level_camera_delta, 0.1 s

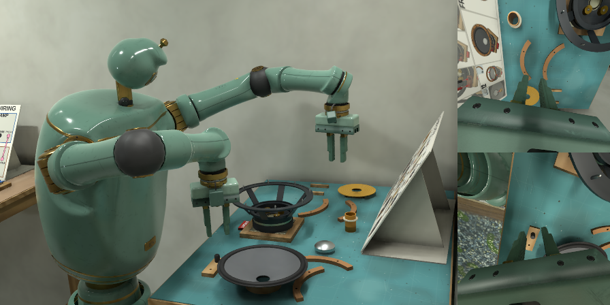R -63 538 1248, 0 100 0, 99 0 14, 32. L 274 451 1502, 0 100 0, -84 0 54, 22. Base. Camera 616, -2 27 96, 100 7 0

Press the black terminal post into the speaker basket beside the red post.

R496517474500500500494 L500500500 B500500500
